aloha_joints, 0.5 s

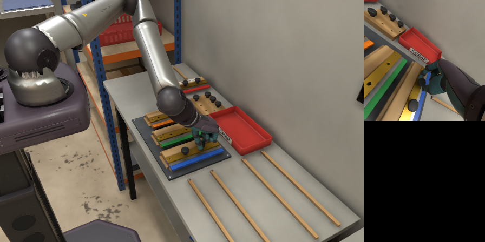R joints -27 82 -57 120 142 67 -114, 465 -118 906, 0 0 -100, 100 0 0, 3, tips 3 34 125, 27 59 126, 6 45 69, -10 42 61, -22 40 56. Torso joints 839. Base. Camera 76 -731 1552, 36 71 -61, 89 -46 0
[-0.478, 1.431, -0.988, 2.099, 2.474, 1.163, -1.983, 0.03, 0.003, 0.034, 0.125, 0.027, 0.059, 0.126, 0.006, 0.045, 0.069, -0.010, 0.042, 0.061, -0.022, 0.040, 0.056, 0.839, 0.000, 0.000, 0.000]

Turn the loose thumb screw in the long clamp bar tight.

[-0.479, 1.432, -0.986, 2.098, 2.475, 1.161, -1.983, 0.00, 0.017, 0.042, 0.122, 0.018, 0.050, 0.122, 0.006, 0.045, 0.068, -0.010, 0.042, 0.061, -0.022, 0.040, 0.057, 0.839, 0.000, 0.000, 0.000]
